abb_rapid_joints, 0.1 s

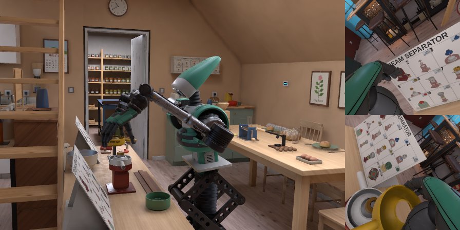R joints 130 45 -109 117 94 -50 30, 464 -30 261, 2 1 -100, 72 70 2, 96, tips 14 -14 122, 21 108 123, 4 109 124, -13 106 121, -28 101 104. L joints 81 79 -44 109 74 -90 36, 490 392 329, 0 0 -100, -98 -20 0, 96, tips 15 12 123, 21 -106 124, 4 -106 125, -13 -107 122, -28 -104 102. Torso joints 242. Base. Camera 627 1655 598, -26 -96 -12, -96 26 2
T_ROB_R: MoveAbsJ [130.4,44.8,-109.4,116.8,94.3,-49.9,30.2], vmax, fine, tool0;
T_ROB_R: g_MoveTo 96.0;
T_ROB_R: Set_thumb [14.0,-14.1,122.3];
T_ROB_R: Set_index [21.0,108.4,122.7];
T_ROB_R: Set_middle [4.0,109.4,123.7];
T_ROB_R: Set_ring [-12.6,106.4,121.2];
T_ROB_R: Set_little [-28.0,101.4,103.9];
T_ROB_L: MoveAbsJ [81.5,79.0,-44.2,108.8,73.6,-90.5,35.8], vmax, fine, tool0;
T_ROB_L: g_MoveTo 96.0;
T_ROB_L: Set_thumb [15.1,12.0,123.1];
T_ROB_L: Set_index [21.1,-105.7,124.2];
T_ROB_L: Set_middle [4.0,-106.2,125.3];
T_ROB_L: Set_ring [-12.5,-106.9,121.5];
T_ROB_L: Set_little [-28.1,-104.4,102.2];
Set_torso [242.0];
Set_base [0.0,0.0,0.0];

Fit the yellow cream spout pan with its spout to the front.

T_ROB_R: MoveAbsJ [131.3,41.3,-109.9,119.8,91.4,-48.8,37.3], vmax, fine, tool0;
T_ROB_R: g_MoveTo 93.0;
T_ROB_R: Set_thumb [13.5,3.2,126.4];
T_ROB_R: Set_index [20.3,100.2,125.4];
T_ROB_R: Set_middle [4.0,105.1,124.5];
T_ROB_R: Set_ring [-12.2,102.6,122.2];
T_ROB_R: Set_little [-28.2,103.0,103.6];
Set_base [0.1,0.0,0.0];
